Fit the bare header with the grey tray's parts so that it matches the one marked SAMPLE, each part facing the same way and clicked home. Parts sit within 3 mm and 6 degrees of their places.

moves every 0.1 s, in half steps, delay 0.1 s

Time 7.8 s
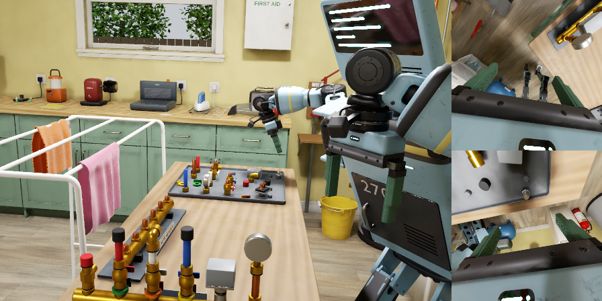C514 R561601673538592493513502599110e605540634 L553559403500600500451500587110e615539372

R513498509
hold
R500500500500500500500
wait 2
R497516497500500503500e500496500
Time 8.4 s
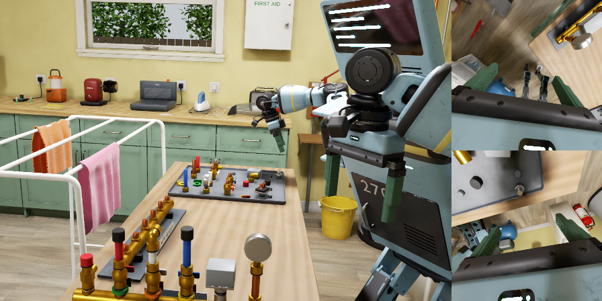C514 R563601674538592494516500599110e606539634 L553559403500600500451500587110e615539372

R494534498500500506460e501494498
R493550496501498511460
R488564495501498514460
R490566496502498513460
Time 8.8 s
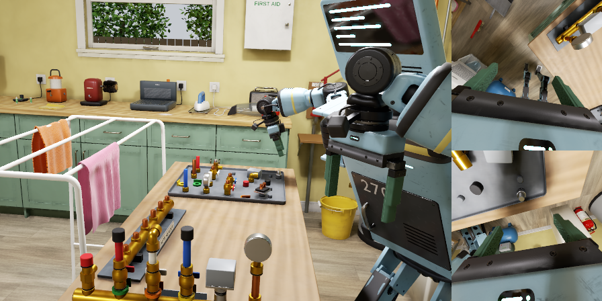C514 R562610673532595495515500599088e607541634 L553559403500600500451500587110e615539372

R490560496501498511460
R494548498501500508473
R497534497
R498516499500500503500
